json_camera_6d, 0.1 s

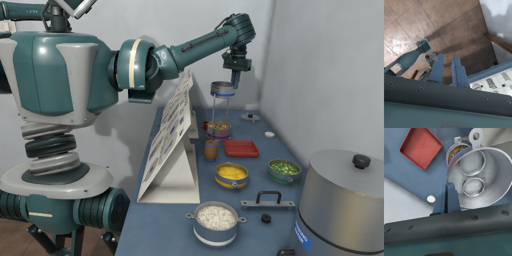R 188 -186 1166, -6 92 38, -84 -25 48, 2. L -556 -290 1178, -5 93 37, 66 -25 71, 18. Base. Camera 521, 5 -93 -38
{"right": {"position": [0.188, -0.186, 1.166], "rotation": [-0.541, 0.293, -0.789, -0.839, -0.251, 0.482], "gripper": 0.002}, "left": {"position": [-0.556, -0.290, 1.178], "rotation": [-0.746, -0.282, 0.604, 0.665, -0.246, 0.706], "gripper": 0.018}, "base": [0.000, 0.000, 0.000]}

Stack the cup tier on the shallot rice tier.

{"right": {"position": [0.187, -0.171, 1.172], "rotation": [-0.542, 0.293, -0.788, -0.839, -0.253, 0.482], "gripper": 0.000}, "left": {"position": [-0.556, -0.289, 1.178], "rotation": [-0.746, -0.282, 0.604, 0.665, -0.246, 0.706], "gripper": 0.018}, "base": [0.000, 0.000, 0.000]}
